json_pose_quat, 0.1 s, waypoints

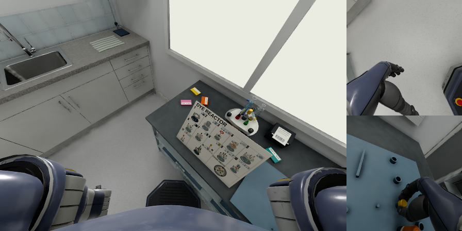R -113 -663 838, 0 0 -100, 26 -96 1, 14, tips 15 33 125, 24 60 125, 7 63 126, -10 40 63, -21 39 57. L 28 467 594, -38 -44 -81, -38 -73 57, 96, tips 15 12 123, 21 -106 124, 4 -106 125, -13 -107 122, -28 -104 102. Base. Camera 102 2 1570, 57 2 -82, 4 -100 0
{"right": {"position": [-0.113, -0.663, 0.838], "rotation": [0.002, 0.991, 0.133, 0.002], "gripper": 0.014, "thumb": [0.015, 0.033, 0.125], "index": [0.024, 0.060, 0.125], "middle": [0.007, 0.063, 0.126], "ring": [-0.010, 0.040, 0.063], "little": [-0.021, 0.039, 0.057]}, "left": {"position": [0.028, 0.467, 0.594], "rotation": [0.276, 0.919, -0.248, -0.134], "gripper": 0.096, "thumb": [0.015, 0.012, 0.123], "index": [0.021, -0.106, 0.124], "middle": [0.004, -0.106, 0.125], "ring": [-0.013, -0.107, 0.122], "little": [-0.028, -0.104, 0.102]}, "base": [0.000, 0.000, 0.000]}

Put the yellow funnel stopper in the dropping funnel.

{"right": {"position": [-0.113, -0.663, 0.849], "gripper": 0.000, "thumb": [0.016, 0.045, 0.121], "index": [0.023, 0.056, 0.124], "middle": [0.006, 0.057, 0.123], "ring": [-0.010, 0.040, 0.060], "little": [-0.020, 0.040, 0.055]}, "left": {"position": [0.029, 0.467, 0.594], "rotation": [0.279, 0.919, -0.245, -0.135]}, "base": [0.000, 0.000, -0.001]}
